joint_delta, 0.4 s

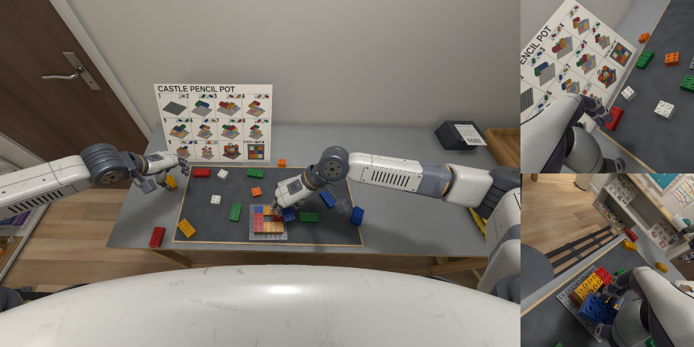R joints 55 49 -87 115 86 -51 -47, 357 -91 99, -1 -1 -100, -24 97 -1, 26, tips 16 26 124, 24 67 125, 7 67 125, -10 42 56, -22 42 51. L joints 52 75 -79 121 55 -38 22, 451 260 141, 0 0 -100, -82 57 0, 54, tips 15 -12 125, 24 -81 126, 7 -82 125, -10 -40 66, -21 -39 59. Torso joints 759. Base. Head -1 58. Camera 119 -1 696, 53 -1 -85, -2 -100 0

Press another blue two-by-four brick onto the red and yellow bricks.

R480479490507361565713485t502522493i499488496m499490497r499500499l501499501 L500500500500500500500501t500500500i500500500m500500501r500500500l500500500 B500500500
